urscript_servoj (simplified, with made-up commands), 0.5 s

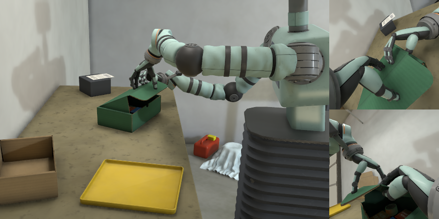R joints 35 19 -4 82 127 -56 -10, 579 -82 140, -1 98 -20, 82 13 56, 1, tips -2 34 101, 16 43 103, 4 51 105. L joints 93 29 -69 80 90 -88 79, 576 -36 141, -13 4 -99, -94 32 13, 74, tips 13 5 104, 18 -81 105, 3 -83 105. Torso joints 219. Base. Camera 307 1300 537, 13 -93 -34, -99 -15 4
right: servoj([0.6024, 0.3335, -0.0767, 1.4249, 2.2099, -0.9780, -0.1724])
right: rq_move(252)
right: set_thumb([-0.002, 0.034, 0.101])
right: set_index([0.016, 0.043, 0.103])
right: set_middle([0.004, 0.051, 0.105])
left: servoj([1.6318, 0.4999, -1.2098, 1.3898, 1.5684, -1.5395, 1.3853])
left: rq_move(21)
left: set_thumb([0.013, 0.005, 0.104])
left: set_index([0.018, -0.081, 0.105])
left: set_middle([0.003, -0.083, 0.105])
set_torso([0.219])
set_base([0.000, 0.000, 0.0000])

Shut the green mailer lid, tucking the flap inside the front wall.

right: servoj([0.6064, 0.3395, -0.0794, 1.4266, 2.2087, -0.9803, -0.1681])
right: rq_move(255)
right: set_thumb([0.015, 0.063, 0.085])
right: set_index([0.017, 0.029, 0.096])
right: set_middle([0.004, 0.042, 0.100])
left: servoj([1.5302, 0.5634, -1.2457, 1.6157, 1.1404, -1.4077, 1.5834])
left: rq_move(222)
left: set_thumb([0.015, -0.037, 0.100])
left: set_index([0.017, -0.053, 0.104])
left: set_middle([0.003, -0.067, 0.104])
set_base([0.000, 0.000, 0.0004])
